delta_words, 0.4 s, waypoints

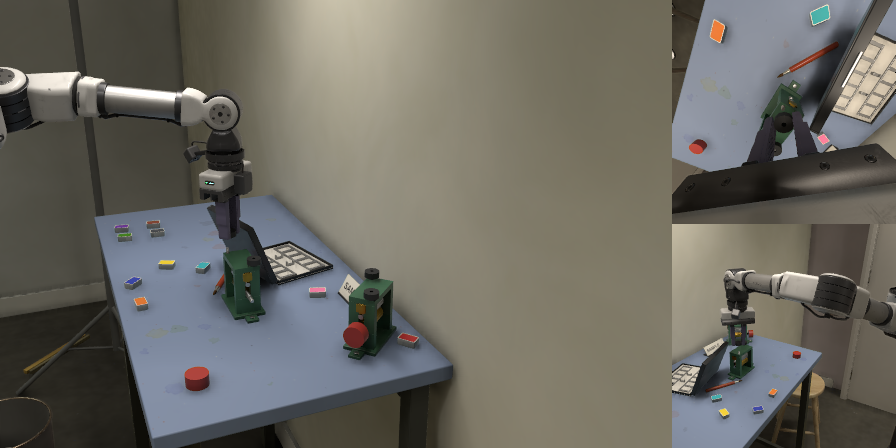R -198 457 1189, 0 100 0, 37 0 93, 24. Base. Camera 603, 0 35 94, 100 0 0

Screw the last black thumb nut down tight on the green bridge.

R left 3 down 10 away 1 ccw 5 close 23 B500500500
